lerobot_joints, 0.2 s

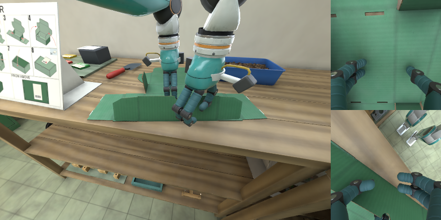R joints 87 40 -86 102 82 -75 -56, 411 -56 41, -1 0 -100, -73 68 1, 39, tips 0 -28 129, 12 28 130, -12 28 131. L joints 87 21 -79 54 89 -74 -131, 552 8 20, -2 -9 -100, 100 0 -2, 81, tips 0 50 145, 12 -46 147, -12 -50 147. Torso joints 477. Base. Head 4 40. Camera 192 6 240, 76 5 -65, 7 -100 0
{"right_j1.pos": 87.5, "right_j2.pos": 40.3, "right_j3.pos": -85.7, "right_j4.pos": 102.3, "right_j5.pos": 82.5, "right_j6.pos": -75.2, "right_j7.pos": -56.1, "right_grip.pos": 31, "right_thumb_x.pos": 0.0, "right_thumb_y.pos": -28.2, "right_thumb_z.pos": 129.1, "right_index_x.pos": 11.5, "right_index_y.pos": 27.8, "right_index_z.pos": 130.5, "right_middle_x.pos": -11.5, "right_middle_y.pos": 28.2, "right_middle_z.pos": 130.7, "left_j1.pos": 86.8, "left_j2.pos": 21.0, "left_j3.pos": -79.0, "left_j4.pos": 53.9, "left_j5.pos": 89.0, "left_j6.pos": -74.4, "left_j7.pos": -130.7, "left_grip.pos": 64, "left_thumb_x.pos": 0.0, "left_thumb_y.pos": 49.8, "left_thumb_z.pos": 145.5, "left_index_x.pos": 11.5, "left_index_y.pos": -46.4, "left_index_z.pos": 146.9, "left_middle_x.pos": -11.5, "left_middle_y.pos": -50.1, "left_middle_z.pos": 146.5, "t1.pos": 477.2, "forward.pos": 0.0, "left.pos": 0.0, "turn_left.pos": 0.0, "pan.pos": 4.1, "tilt.pos": 40.4}

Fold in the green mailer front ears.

{"right_j1.pos": 87.7, "right_j2.pos": 42.0, "right_j3.pos": -86.0, "right_j4.pos": 102.1, "right_j5.pos": 82.9, "right_j6.pos": -74.8, "right_j7.pos": -67.8, "right_grip.pos": 32, "right_thumb_x.pos": 0.0, "right_thumb_y.pos": -29.1, "right_thumb_z.pos": 129.3, "right_index_x.pos": 11.5, "right_index_y.pos": 28.5, "right_index_z.pos": 131.3, "right_middle_x.pos": -11.5, "right_middle_y.pos": 28.0, "right_middle_z.pos": 130.6, "left_j1.pos": 85.8, "left_j2.pos": 21.6, "left_j3.pos": -79.7, "left_j4.pos": 56.3, "left_j5.pos": 87.6, "left_j6.pos": -72.1, "left_j7.pos": -128.6, "left_grip.pos": 71, "left_thumb_x.pos": 0.0, "left_thumb_y.pos": 50.5, "left_thumb_z.pos": 145.5, "left_index_x.pos": 11.5, "left_index_y.pos": -63.1, "left_index_z.pos": 146.9, "left_middle_x.pos": -11.5, "left_middle_y.pos": -49.6, "left_middle_z.pos": 146.2, "t1.pos": 476.2, "forward.pos": 0.0, "left.pos": 0.0, "turn_left.pos": 0.0, "pan.pos": 4.1, "tilt.pos": 40.3}
